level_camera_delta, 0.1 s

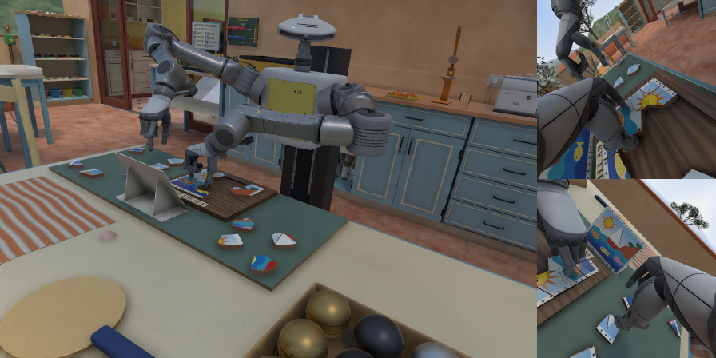R -322 328 1042, 1 100 0, -30 0 -95, 39, tips 12 13 134, 16 89 136, 7 47 80, -11 43 71. L -176 404 957, -13 99 10, 75 17 -64, 39, tips 12 -12 134, 17 -88 136, 7 -46 78, -11 -45 68. Base. Camera 444, 3 37 93, 100 -8 0

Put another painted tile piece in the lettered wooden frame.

R499499502500500500499t500500500i499500500m500500500r500500500 L500497500500500500499t500499500i500501500m500499501r500501503 B500500500
